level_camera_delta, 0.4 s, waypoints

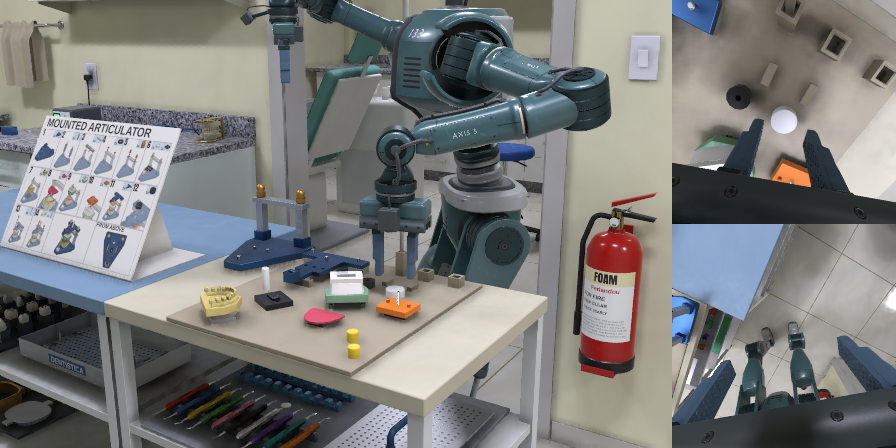R -122 141 1827, 0 100 0, -8 0 100, 110. L 92 417 1225, 0 100 -1, 93 0 -36, 44. Base. Camera 1332, 0 26 96, 100 2 0

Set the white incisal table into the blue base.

R500500500 L500531500500498499500
